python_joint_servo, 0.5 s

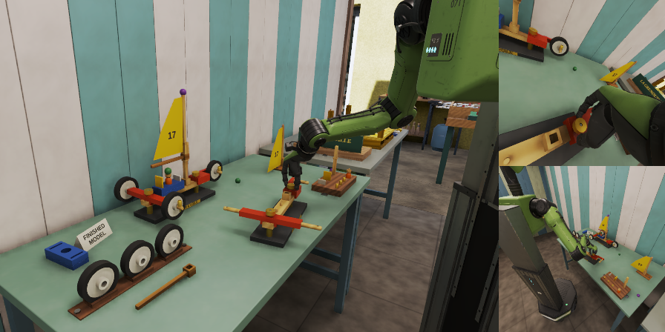R joints -27 41 115 -86 95, 284 -425 101, -3 2 -100, 24 -97 -2, 14, tips 6 27 124, 24 68 126, 7 45 70, -10 41 62. Torso joints 799. Base. Camera 514 595 493, -8 -95 -31, -100 7 3
arm.servo_j([-0.476, 0.709, 2.006, -1.504, 1.666])
arm.gripper.move(0.014)
arm.move_thumb(0.006, 0.027, 0.124)
arm.move_index(0.024, 0.068, 0.126)
arm.move_middle(0.007, 0.045, 0.070)
arm.move_ring(-0.010, 0.041, 0.062)
torso.move(0.799)
base.move(0.000, 0.000, 0.000)

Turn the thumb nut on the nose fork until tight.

arm.gripper.move(0.000)
arm.move_thumb(0.015, 0.049, 0.122)
arm.move_index(0.023, 0.046, 0.120)
arm.move_middle(0.007, 0.045, 0.069)
